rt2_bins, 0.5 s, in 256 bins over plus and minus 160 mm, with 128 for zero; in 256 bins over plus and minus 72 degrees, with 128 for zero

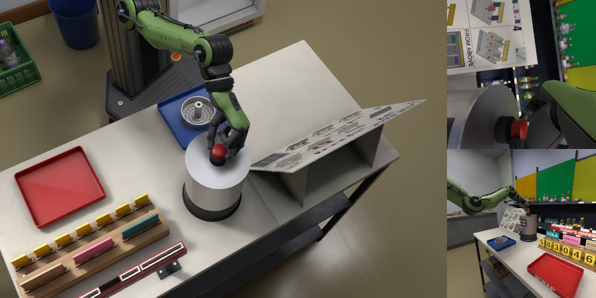R 650 -454 1112, 9 -64 -76, 99 13 1, 16, tips 15 27 124, 15 71 126, 7 45 63, -10 42 56. Base. Camera 918 -890 2058, -24 41 -88, 76 64 9

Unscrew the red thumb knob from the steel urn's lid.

0 129 127 129 191 132 45 194 128 124 128 128 131 128 128 128 130 128 128 130 128 128 128
